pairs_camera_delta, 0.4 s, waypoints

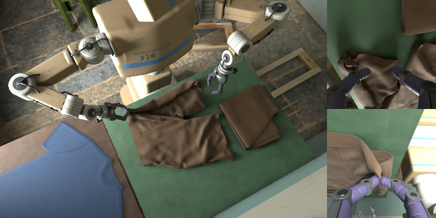R -187 9 1119, 57 -2 82, -44 -85 28, 0, tips 0 -12 145, 0 4 146. L 250 -109 1143, -19 49 85, 35 84 -40, 37, tips 0 27 146, 0 -27 146. Base. Camera 1159, 1 -33 -94

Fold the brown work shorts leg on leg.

R: position x=+0 y=+0 z=+0 thumb thumb_x=+0 thumb_y=+24 thumb_z=-13 index index_x=+0 index_y=-33 index_z=-23 | L: position x=-21 y=-49 z=+12 rotation rx=+4.8 ry=-4.8 rz=-3.4 thumb thumb_x=+0 thumb_y=+0 thumb_z=+0 index index_x=+0 index_y=+0 index_z=+0 | base forward=+0 left=+0 turn_left=+0.0
